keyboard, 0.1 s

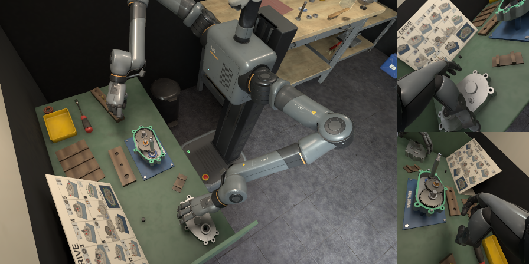R -247 828 657, -1 100 -1, -18 -1 -98, 14, tips 17 25 108, 26 67 109, 6 44 75, -13 40 67. L 93 927 278, 0 100 0, 97 0 26, 96, tips 17 25 116, 30 -118 116, 6 -119 118, -19 -119 114. Base. Camera 1807, 8 82 57, 99 -10 0

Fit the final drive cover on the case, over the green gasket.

-
